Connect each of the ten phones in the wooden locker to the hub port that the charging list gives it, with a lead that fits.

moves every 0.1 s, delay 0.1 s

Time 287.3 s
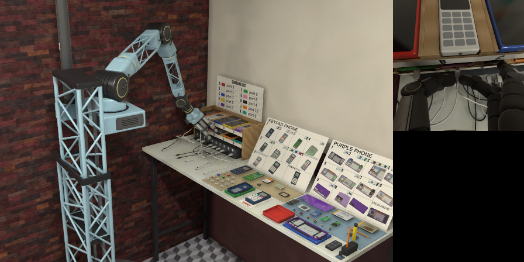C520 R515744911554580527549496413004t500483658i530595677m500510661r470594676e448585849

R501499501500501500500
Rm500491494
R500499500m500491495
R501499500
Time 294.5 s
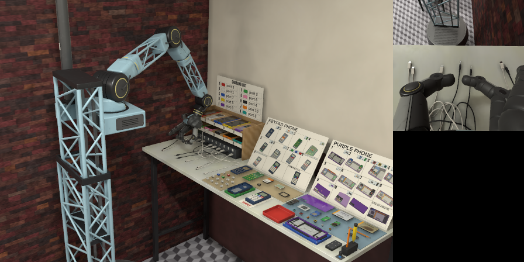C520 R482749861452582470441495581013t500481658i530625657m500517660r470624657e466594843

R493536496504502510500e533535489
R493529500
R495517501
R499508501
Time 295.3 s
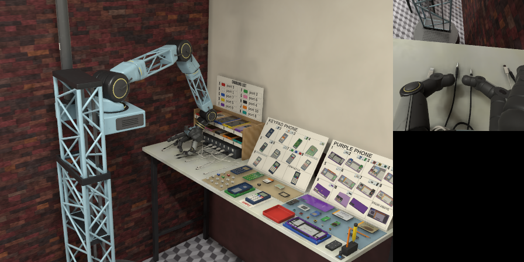C520 R480762860445579474443487581013t500481658i530625657m500517660r470624657e475606841

hold
hold
hold
R497506497499503499500
R494512494499506499500
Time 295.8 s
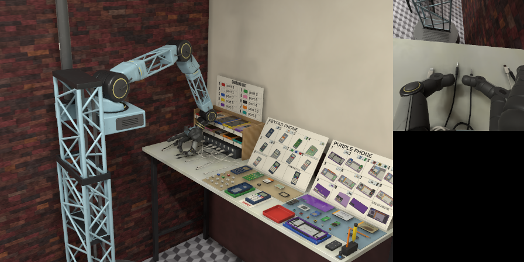C520 R480762860445579474443487582013t500481658i530625657m500517660r470624657e475606841

R493515494499505499500
R496512496
R498509499
R499506499t500502500m500498500
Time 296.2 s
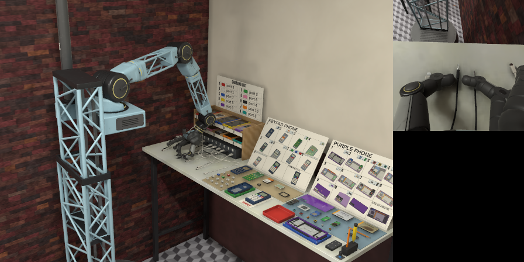C520 R478767858444579476448489585013t500481658i530625657m500517660r470624657e476609841

R500504500t500505500m500495500
hold
Rm500495500
Rt500502501m500495500
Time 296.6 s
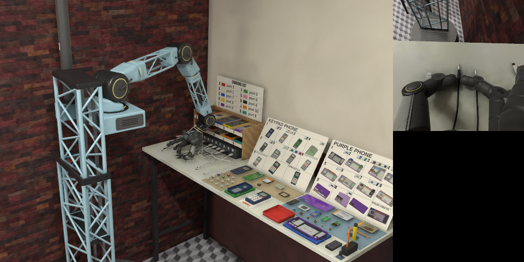C520 R478768858445580476448490585004t500485657i530625657m500512660r470624657e476610841

Rt500502501m500495500
Rt500503501m500501500
Rt500499501m500499499
Rt500501499i500497503m500495497r500497503
Rt500502498i500493506m500491495r500493506
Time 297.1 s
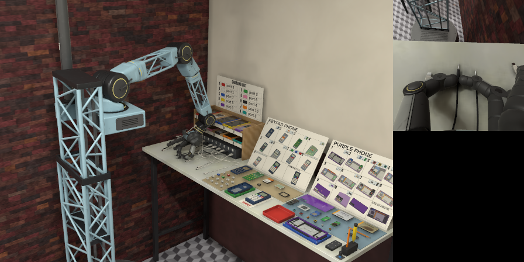C520 R478768858445580476448490585001t500486657i530624657m500510660r470624657e476610841

Rt500504498i500493506m500490495r500493506
Ri500492506r500492506
Ri500492506m500492496r500492506
Ri500492506r500492506
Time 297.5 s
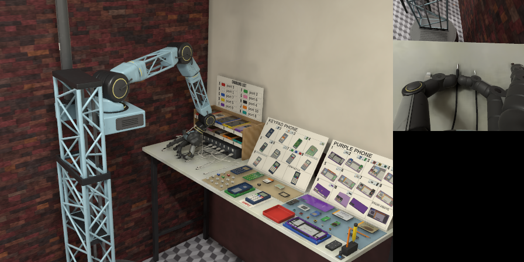C520 R478768859444580476448489585000t500485657i530615665m500509659r470621660e476609840

Ri500492505
Ri500492505r500492506
R499502500t500508496i500492505m500488493
R500499500500500500500i500492505m500487493
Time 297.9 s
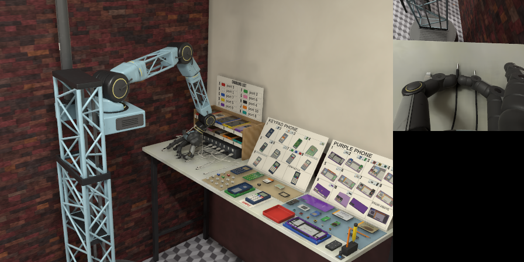C520 R478767859444580477448488585000t500485657i530605671m500509659r470620661e476609840

R500497500t500509495i500493503m500486492
R500494499t500510495i500496502r500492506
R500486500497503495500i500497501r500492505
R500473501494508487500t500508496i500496502m500488493r500492505e469462511
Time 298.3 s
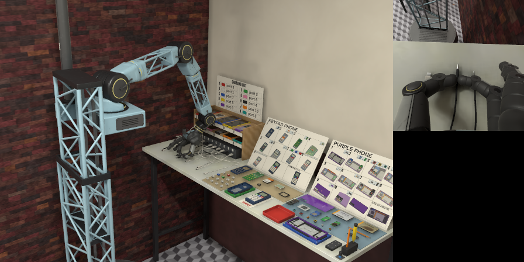C520 R478765858445580477449490585000t500486658i530598675m500509660r470612667e476606840

R501464503493513479500t500507496m500489494r500492505e452448516
R502464504493518475500t500508495m500488493r500492505
R504467505493520473500t500509495i500499500m500486492r500492505
R507471506494524473500t500510494m500486491r500491504
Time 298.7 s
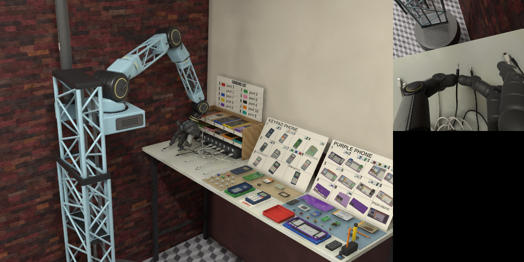C520 R480752860467592478471512595000t500486658i530594677m500508660r470602673e456586846

R507474508497527472500m500485491r500493503
R509477508500531472500r500495502e436476512
R512480510504536472500e437482511
R514484511507540473500e441489510
